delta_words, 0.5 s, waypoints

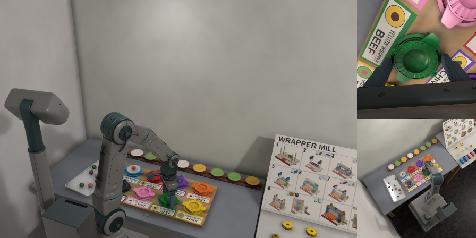R -12 1031 1173, 0 100 0, -35 0 94, 88. Base. Camera 1071, 2 46 89, 100 -3 0

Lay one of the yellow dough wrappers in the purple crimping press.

R right 21 up 44 away 33 close 7 B500500500
